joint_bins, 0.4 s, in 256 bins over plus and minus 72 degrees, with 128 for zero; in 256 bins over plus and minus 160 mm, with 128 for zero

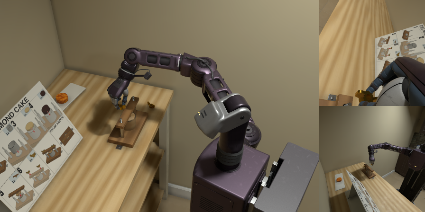R joints 99 44 -98 64 129 -73 -64, 572 -199 1053, 0 0 -100, 18 98 0, 6, tips 14 25 104, 13 51 106, 5 38 53, -9 35 47, -18 35 43. Torso joints 677. Base. Camera -156 637 2042, 41 -62 -67, -84 -54 -1

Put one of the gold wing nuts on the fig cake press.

126 128 129 127 128 129 127 0 128 128 128 128 128 128 128 128 128 128 128 128 128 128 128 128 128 128 128
